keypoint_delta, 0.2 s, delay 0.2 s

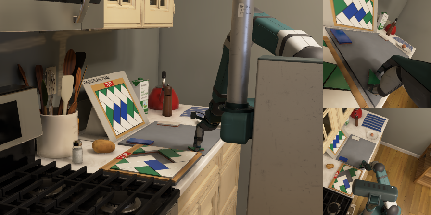R 156 516 1728, -25 97 -1, -5 0 100, 17, tips 15 24 124, 15 69 126, 6 43 74. Base. Camera 540, 1 20 98, 100 -3 0

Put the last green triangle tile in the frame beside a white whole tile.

R499493500501501516502501483t500509497i501489497m500500496 B500500500
